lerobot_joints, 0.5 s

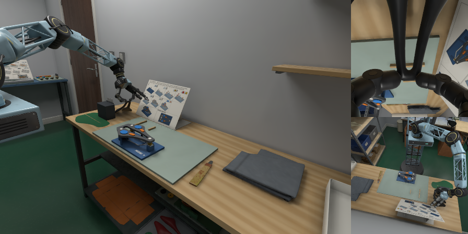R joints -41 73 -40 56 14 75 30, 841 234 141, -10 -48 -87, 97 -25 3, 20, tips 0 -24 158, 30 121 160, 0 19 160, -30 121 160. Torso joints 582. Base. Camera -36 -726 514, 79 50 -36, 55 -84 4
{"j1.pos": -41.1, "j2.pos": 72.8, "j3.pos": -39.6, "j4.pos": 55.7, "j5.pos": 13.6, "j6.pos": 75.1, "j7.pos": 30.3, "grip.pos": 13, "thumb_x.pos": 0.0, "thumb_y.pos": -24.2, "thumb_z.pos": 158.1, "index_x.pos": 30.3, "index_y.pos": 121.5, "index_z.pos": 159.5, "middle_x.pos": 0.0, "middle_y.pos": 18.8, "middle_z.pos": 160.4, "ring_x.pos": -30.3, "ring_y.pos": 121.3, "ring_z.pos": 159.8, "t1.pos": 582.2, "forward.pos": 0.0, "left.pos": 0.0, "turn_left.pos": 0.0}

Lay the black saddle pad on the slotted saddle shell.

{"j1.pos": -41.3, "j2.pos": 75.3, "j3.pos": -42.6, "j4.pos": 47.4, "j5.pos": 6.6, "j6.pos": 85.6, "j7.pos": 27.5, "grip.pos": 11, "thumb_x.pos": 0.0, "thumb_y.pos": -22.9, "thumb_z.pos": 157.4, "index_x.pos": 30.3, "index_y.pos": 121.9, "index_z.pos": 159.6, "middle_x.pos": 0.0, "middle_y.pos": 16.5, "middle_z.pos": 159.3, "ring_x.pos": -30.3, "ring_y.pos": 121.2, "ring_z.pos": 159.9, "t1.pos": 582.3, "forward.pos": 0.2, "left.pos": 0.0, "turn_left.pos": 0.0}
